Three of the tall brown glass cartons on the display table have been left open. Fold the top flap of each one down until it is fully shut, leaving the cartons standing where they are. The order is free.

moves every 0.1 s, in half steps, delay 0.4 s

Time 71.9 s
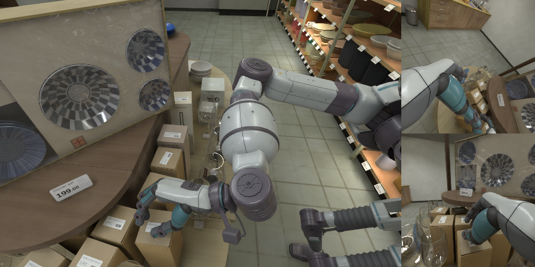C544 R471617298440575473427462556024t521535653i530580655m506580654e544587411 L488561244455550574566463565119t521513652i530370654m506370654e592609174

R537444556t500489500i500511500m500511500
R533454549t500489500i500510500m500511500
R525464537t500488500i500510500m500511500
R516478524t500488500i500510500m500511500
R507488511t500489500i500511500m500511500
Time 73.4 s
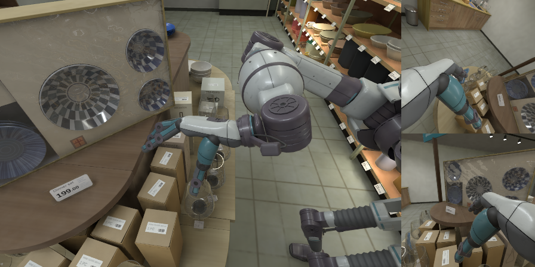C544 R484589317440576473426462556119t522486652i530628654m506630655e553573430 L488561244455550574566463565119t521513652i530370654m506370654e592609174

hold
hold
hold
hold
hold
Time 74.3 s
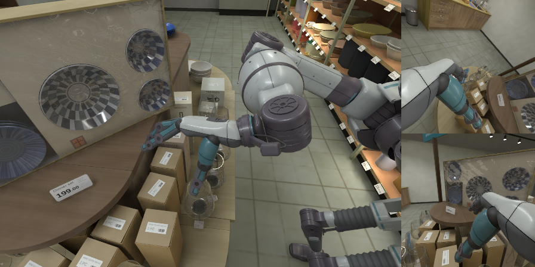C544 R484589317440576473426462556119t521486652i530630654m506630655e553573430 L488561244455550574566463565119t521513652i530370654m506370654e592609174

done
